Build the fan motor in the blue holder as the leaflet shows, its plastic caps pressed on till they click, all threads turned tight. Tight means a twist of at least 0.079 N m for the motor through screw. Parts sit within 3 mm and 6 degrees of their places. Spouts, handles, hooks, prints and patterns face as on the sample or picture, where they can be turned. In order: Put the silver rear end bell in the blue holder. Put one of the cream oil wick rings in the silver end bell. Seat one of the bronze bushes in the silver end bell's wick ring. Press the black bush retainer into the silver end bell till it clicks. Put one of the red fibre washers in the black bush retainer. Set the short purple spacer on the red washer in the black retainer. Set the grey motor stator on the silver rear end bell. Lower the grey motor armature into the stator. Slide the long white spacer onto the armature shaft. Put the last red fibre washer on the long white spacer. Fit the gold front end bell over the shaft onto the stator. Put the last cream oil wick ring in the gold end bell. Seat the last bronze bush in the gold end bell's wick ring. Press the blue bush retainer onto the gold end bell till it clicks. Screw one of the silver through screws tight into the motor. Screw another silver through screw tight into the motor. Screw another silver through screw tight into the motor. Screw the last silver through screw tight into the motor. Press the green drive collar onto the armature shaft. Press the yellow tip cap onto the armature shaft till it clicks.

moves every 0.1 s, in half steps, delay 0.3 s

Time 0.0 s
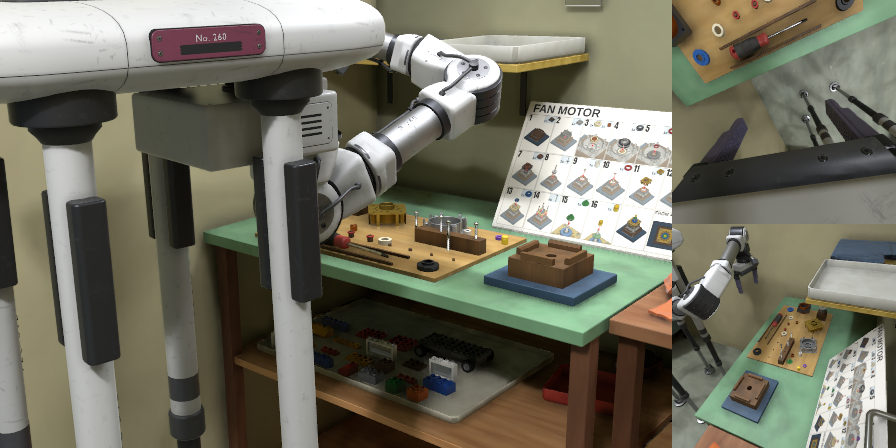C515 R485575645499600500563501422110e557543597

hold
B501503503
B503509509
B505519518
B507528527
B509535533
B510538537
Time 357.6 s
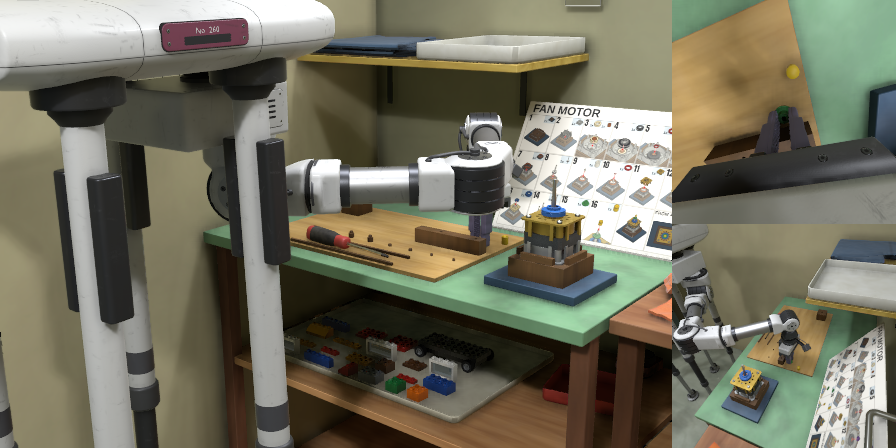C515 R572629665500600500568500426014e555577576

R518414461500512500500
R530418437500516500500e486440453
R537422421500518500500e480436437
R538422418500518500500
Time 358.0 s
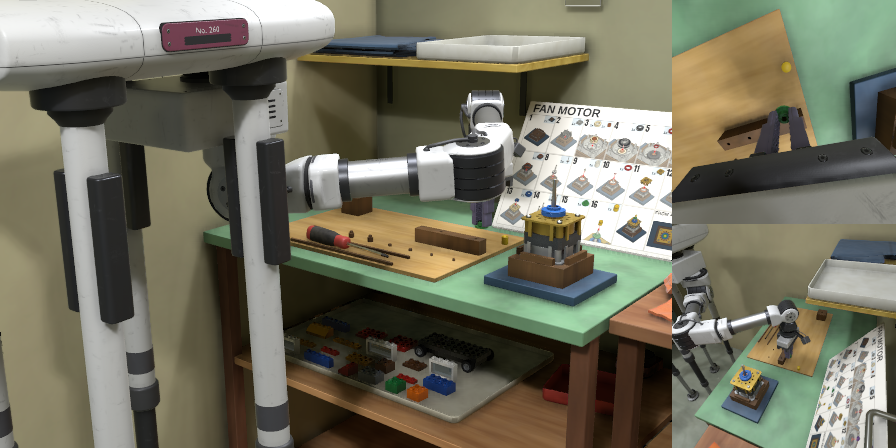C515 R574615662500600500565500424014e555569574

R538424418498518501500
R536424419498518501500e471438452
R536424419498518501500e467436454
R538424418500518500500e470450458
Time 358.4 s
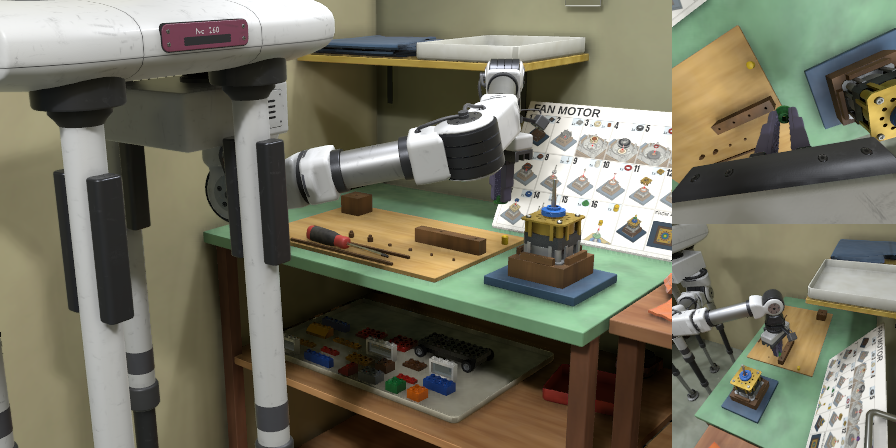C515 R581601648500600501556500417014e552560565

R539434419500518500500e475472461
R539444419500518500500e476474466
R535462425499514498500
R532482433499512498500
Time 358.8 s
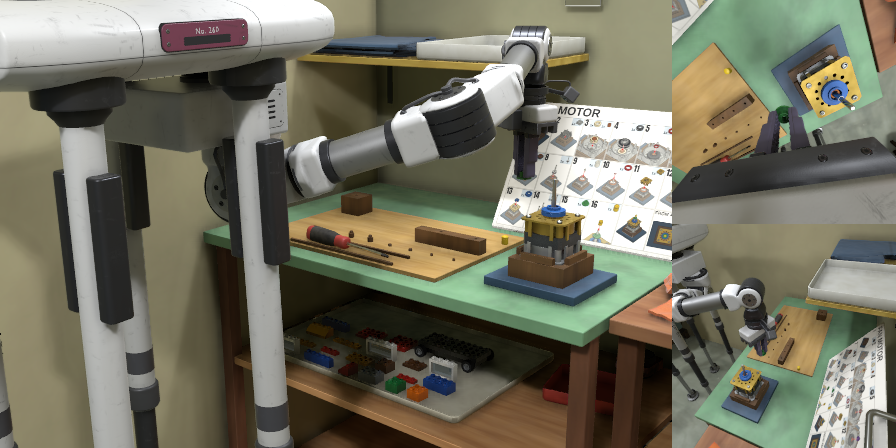C515 R589585630500600500544500410014e545549554

R523504452
R516514468500504500500
R506512485
R502506496
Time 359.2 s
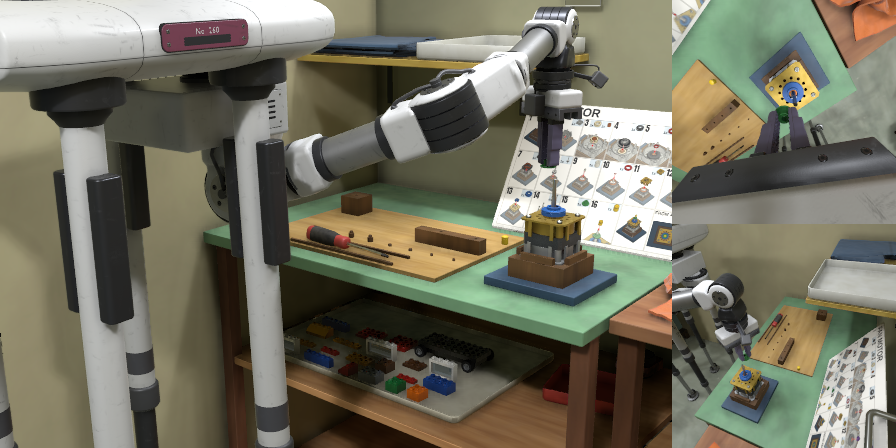C515 R596580617500600500536500407014e542547548

hold
hold
R500500500
R500502500
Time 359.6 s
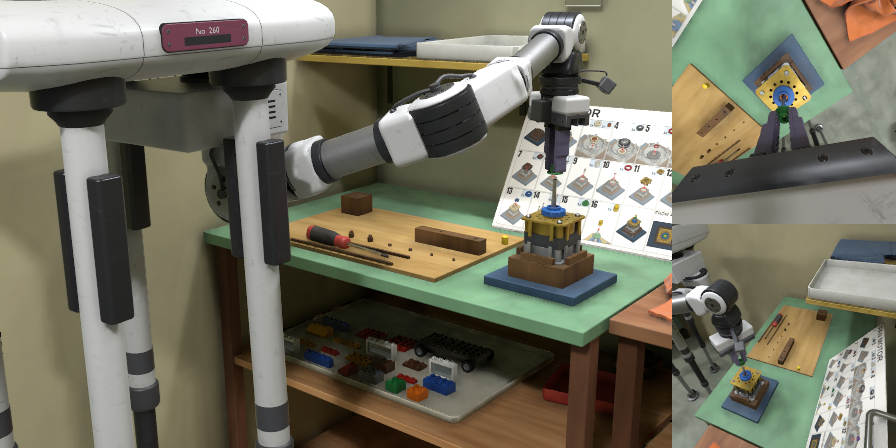C515 R597582615500600500536500407014e541548547

R500506500
R500508500
R500510500
R500510500
R500510500
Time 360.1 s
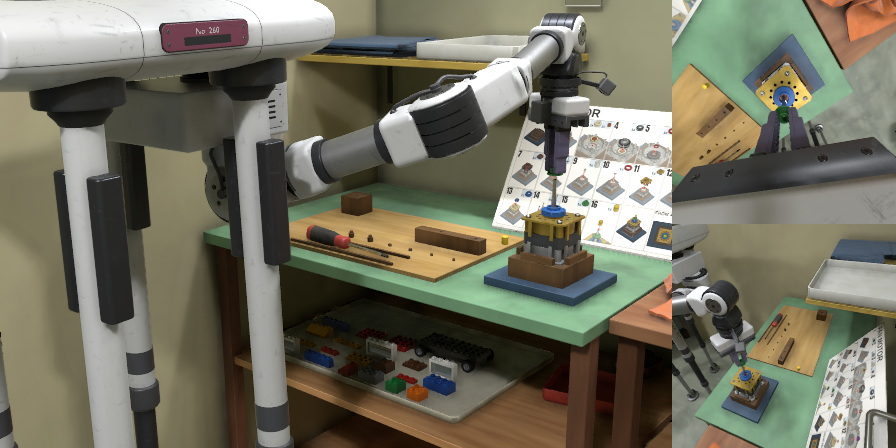C515 R597583615500600500536500407014e541548547

R500510500
R500512500
R500512500
R500512500
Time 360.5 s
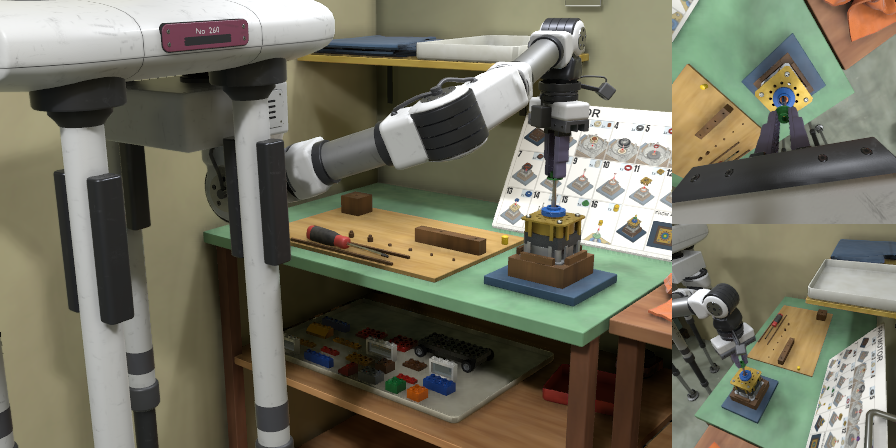C515 R597584615500600500536500407014e541549546

R500510500
R500512500
R500512500
R500512500
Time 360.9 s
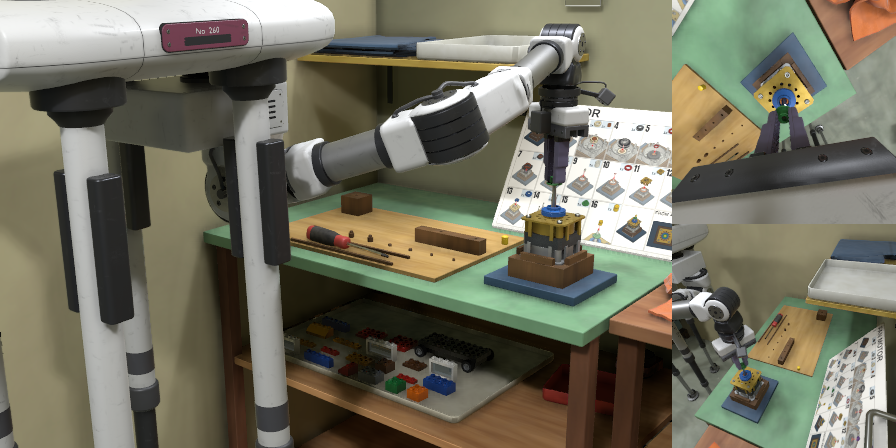C515 R596587615500600500536500407014e542550546

R500510500
R500510500
R500512500
R500512500
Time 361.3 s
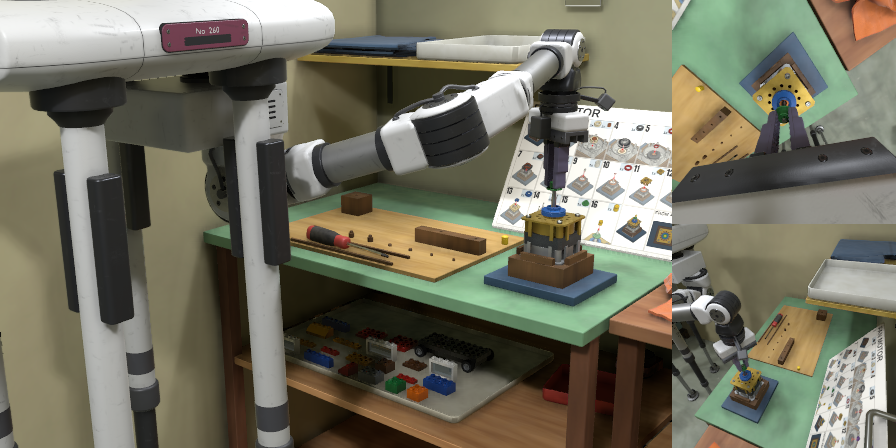C515 R597589615500600500536500407014e542551545

R500512500
R500510500
R500508500
R500500500
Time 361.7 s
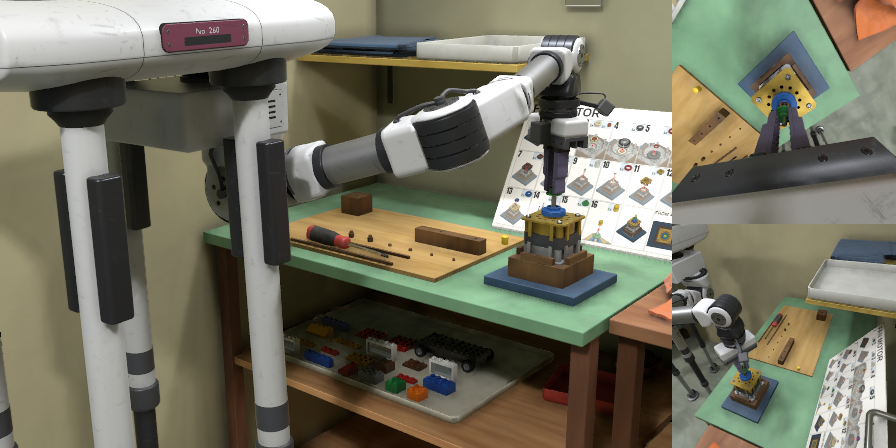C515 R596592615500600500536500407014e542553545

hold
hold
hold
hold
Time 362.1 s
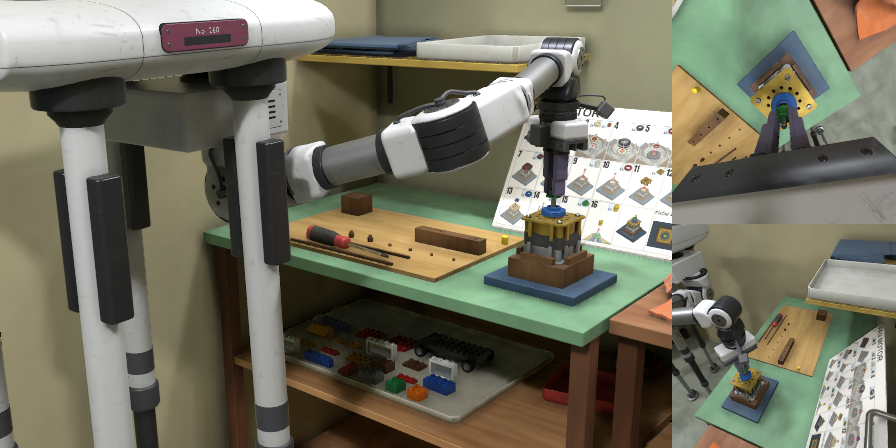C515 R596592615500600500536500407014e542553545

hold
hold
R500500500500500500510
R500500500500500500508
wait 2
R500496500
R500480500
R500460503
R496448524500498500500
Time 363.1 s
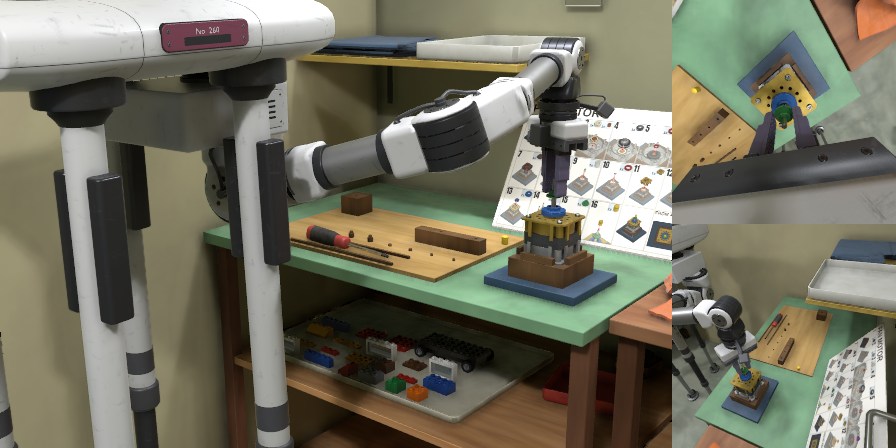C515 R596592615500600500536500407023e542553545

R489452551500494500503
R485480579500490500500
R482516595498488501500
R483550596500486500500
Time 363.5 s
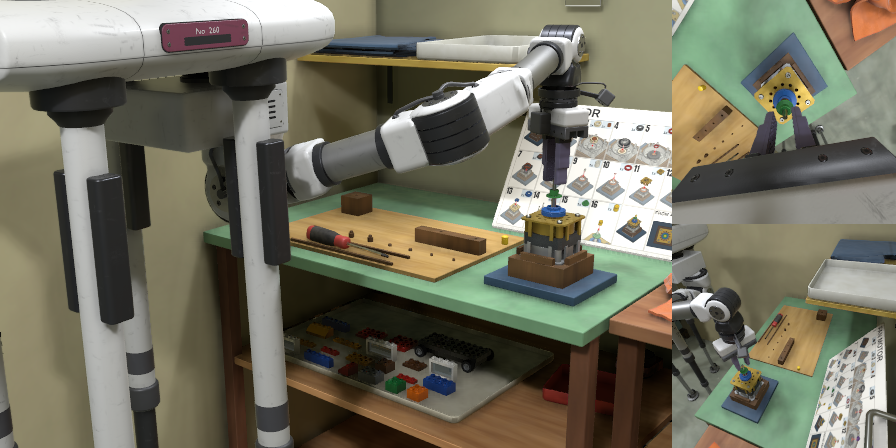C515 R596584618500600500536500407022e543548549

R484568591500486500500
R485576585500486500500
R485576585500486500500
R486578584502486499500
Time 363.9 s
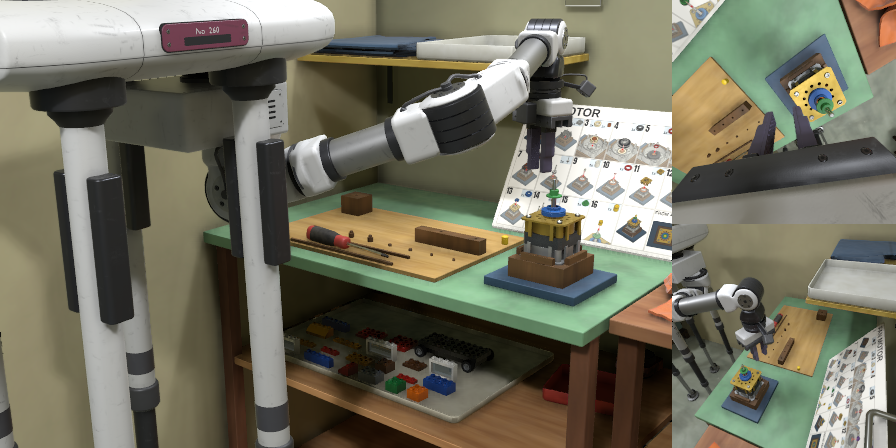C515 R593587634500600499543500410025e547549558

R485576582502486499500
R485574579500486500500
R486568577500486500500
R487556568500488500500
